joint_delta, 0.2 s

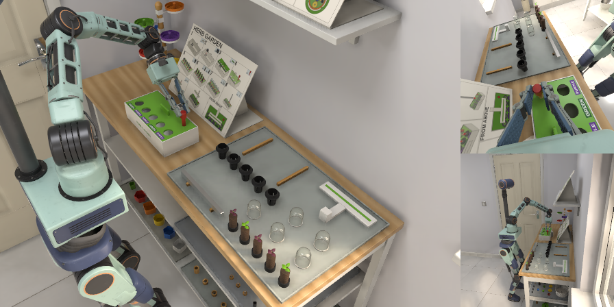R joints -72 58 -49 85 2 76 120, 456 179 139, 0 -71 -70, -100 0 0, 23. Torso joints 409. Base. Camera -151 -935 1058, 44 60 -67, 80 -60 0

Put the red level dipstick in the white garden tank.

R503515507501507486507494 B500500500
